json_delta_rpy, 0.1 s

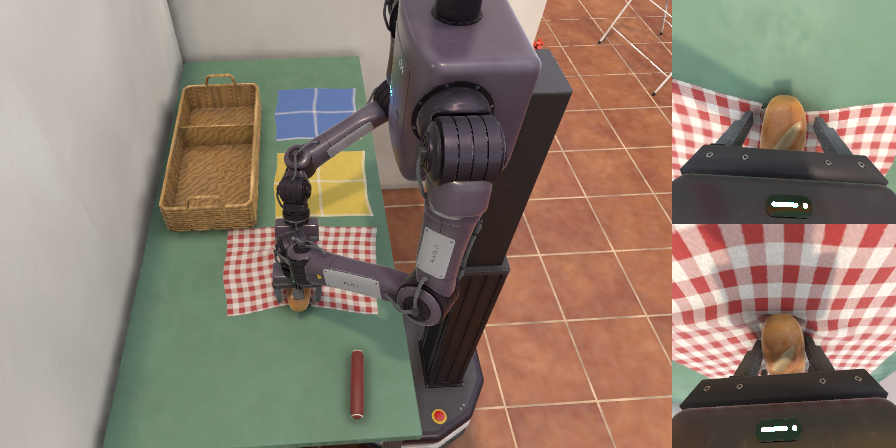R 342 -42 20, 0 39 -92, -100 1 0, 57. L 343 62 13, 0 0 -100, 100 -1 0, 88. Base. Camera 284 781 1149, -3 -64 -76, -100 5 0

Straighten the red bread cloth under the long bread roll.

{"right": {"position": {"x": -0.1, "y": -0.1, "z": 0.7}}, "left": {"position": {"x": -0.3, "y": 3.9, "z": -0.6}}}
